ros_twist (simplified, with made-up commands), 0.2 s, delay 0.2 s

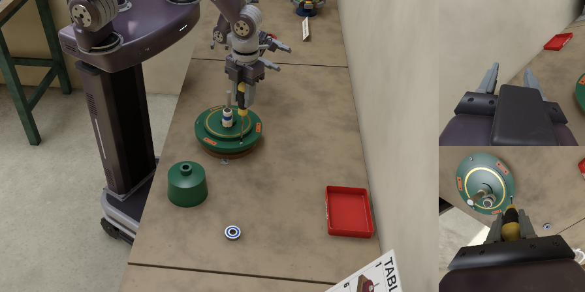R 492 -94 226, 0 -1 -100, 99 -13 0, 30. L 463 164 214, 100 -6 -7, -9 -76 -64, 56. Base. Camera 1015 -925 944, -44 60 -67, 81 58 -1

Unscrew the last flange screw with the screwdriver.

right_twist: {linear: {x: 0.000, y: 0.004, z: -0.004}, angular: {x: 0.00, y: 0.00, z: 0.00}}
right_gripper: {position: 0.020}
left_twist: {linear: {x: 0.000, y: 0.000, z: 0.000}, angular: {x: 0.00, y: 0.00, z: 0.00}}
left_gripper: {position: 0.056}
cmd_vel: {linear: {x: 0.000, y: 0.000}, angular: {z: 0.00}}
